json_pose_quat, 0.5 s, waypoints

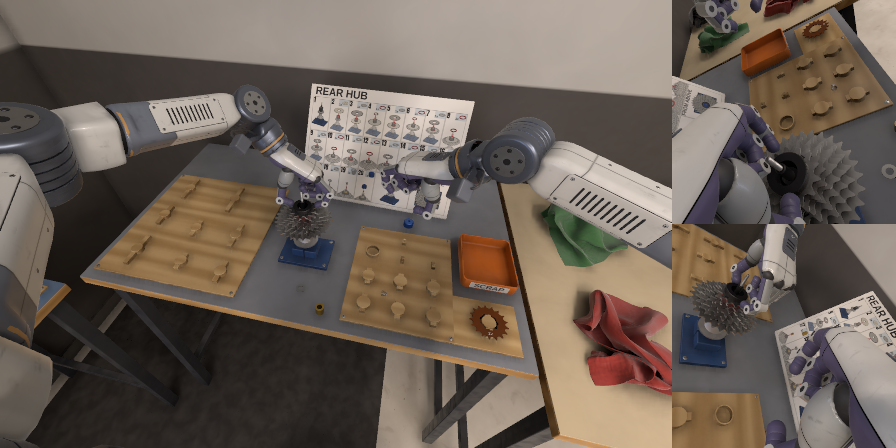R 590 -4 195, 10 18 -98, 49 85 20, 30, tips 16 16 107, 16 79 108, 6 44 75, -10 40 66, -21 39 60. L 592 196 140, -19 -2 -98, -16 99 1, 26, tips 16 -18 106, 16 -76 107, 6 -44 74, -10 -40 66, -22 -40 59. Base. Head 13 45. Camera 129 19 589, 68 16 -71, 23 -97 0
{"right": {"position": [0.590, -0.004, 0.195], "rotation": [0.027, 0.255, 0.961, 0.099], "gripper": 0.030, "thumb": [0.016, 0.016, 0.107], "index": [0.016, 0.079, 0.108], "middle": [0.006, 0.044, 0.075], "ring": [-0.010, 0.040, 0.066], "little": [-0.021, 0.039, 0.060]}, "left": {"position": [0.592, 0.196, 0.140], "rotation": [0.093, 0.079, -0.992, 0.002], "gripper": 0.026, "thumb": [0.016, -0.018, 0.106], "index": [0.016, -0.076, 0.107], "middle": [0.006, -0.044, 0.074], "ring": [-0.010, -0.040, 0.066], "little": [-0.022, -0.040, 0.059]}, "base": [0.000, 0.000, 0.000], "head": [0.229, 0.792]}

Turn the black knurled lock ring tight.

{"right": {"position": [0.591, -0.005, 0.196], "gripper": 0.031, "thumb": [0.015, 0.016, 0.107], "ring": [-0.010, 0.041, 0.065]}, "left": {"position": [0.591, 0.196, 0.140], "rotation": [0.079, 0.470, -0.878, 0.039], "gripper": 0.027, "thumb": [0.016, -0.019, 0.106], "middle": [0.006, -0.044, 0.075], "little": [-0.021, -0.039, 0.060]}, "base": [-0.001, 0.000, 0.000]}
